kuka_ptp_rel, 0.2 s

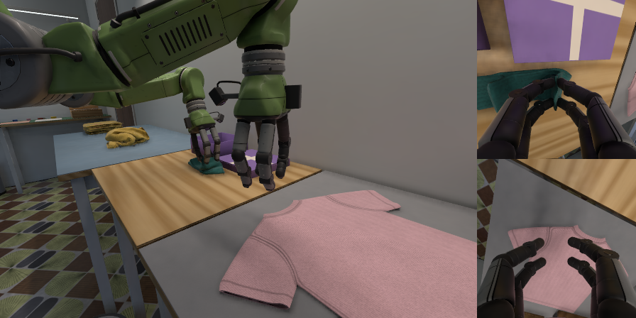R joints 22 -13 60 66 121 147 68, 459 -346 111, 0 0 -100, 86 52 1, 36, tips 18 -26 146, 18 26 147, -18 26 146, -18 -26 146. L joints -12 1 41 57 164 113 -108, 531 10 44, 3 -37 -93, 8 -92 38, 0, tips 19 7 148, 18 -9 147, -18 -10 147, -18 7 148. Torso joints 726. Base. Camera 242 -617 241, 51 81 -28, 84 -54 -4

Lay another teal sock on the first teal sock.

R: PTP_REL {A1 -0.03, A2 0.05, A3 -0.03, A4 -0.04, A5 -0.01, A6 -0.01, A7 0.03}
R: GRIP(35.6)
L: PTP_REL {A1 1.55, A2 -0.69, A3 0.43, A4 0.25, A5 -0.25, A6 0.83, A7 -1.86}
